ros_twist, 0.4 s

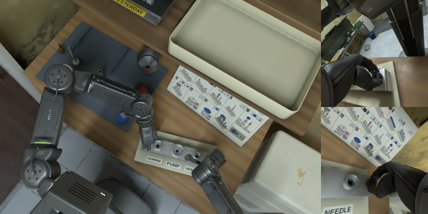R 491 -211 90, -1 0 -100, 99 -14 -1, 18, tips 14 26 104, 20 57 105, 6 56 104, -8 36 47, -18 35 43. L 389 40 90, 1 1 -100, 62 78 1, 17, tips 15 -24 104, 20 -53 105, 6 -55 105, -8 -34 48, -18 -35 43. Base. Camera 182 -125 1251, 29 17 -94, 60 -80 5

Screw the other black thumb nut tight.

right_twist: {linear: {x: 0.002, y: 0.002, z: 0.002}, angular: {x: 0.00, y: -0.02, z: -0.98}}
right_gripper: {position: 0.003}
right_thumb: {thumb_x: 0.000, thumb_y: 0.000, thumb_z: 0.000}
right_index: {index_x: 0.000, index_y: 0.000, index_z: 0.000}
right_middle: {middle_x: 0.000, middle_y: 0.000, middle_z: 0.000}
right_ring: {ring_x: 0.000, ring_y: 0.000, ring_z: 0.000}
right_little: {little_x: 0.000, little_y: 0.000, little_z: 0.000}
left_twist: {linear: {x: -0.001, y: 0.000, z: -0.001}, angular: {x: -0.01, y: 0.02, z: -1.01}}
left_gripper: {position: 0.002}
left_thumb: {thumb_x: 0.000, thumb_y: 0.000, thumb_z: 0.000}
left_index: {index_x: 0.000, index_y: 0.000, index_z: 0.000}
left_middle: {middle_x: 0.000, middle_y: 0.000, middle_z: 0.000}
left_ring: {ring_x: -0.002, ring_y: -0.002, ring_z: -0.002}
left_little: {little_x: 0.000, little_y: 0.000, little_z: 0.000}
cmd_vel: {linear: {x: 0.000, y: 0.000}, angular: {z: 0.000}}
